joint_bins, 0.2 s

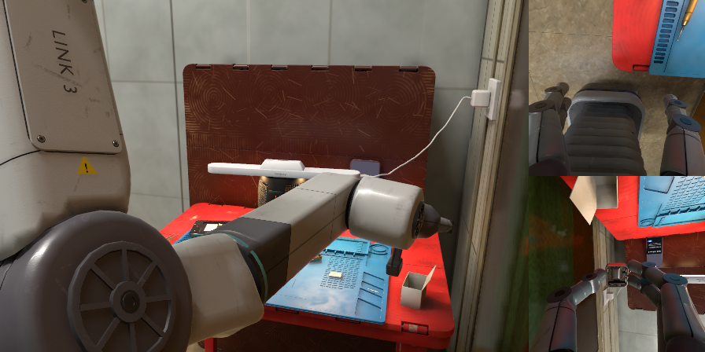R joints -12 20 23 110 31 -20 -94, 536 -594 135, 90 -19 -38, 21 98 0, 29, tips 0 -24 146, 12 23 146, -12 22 146. L joints 18 -6 -52 100 -3 -106 141, 411 -51 60, -1 0 -100, 0 -100 0, 126, tips 0 75 145, 12 -74 147, -12 -74 147. Torso joints 120. Camera -197 -550 419, 92 27 -28, 28 -96 0

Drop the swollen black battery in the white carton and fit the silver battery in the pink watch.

125 134 119 114 140 174 120 29 128 128 128 128 128 128 128 128 128 128 128 128 128 128 128 128 255 128 128 128 128 128 128 128 128 128 128
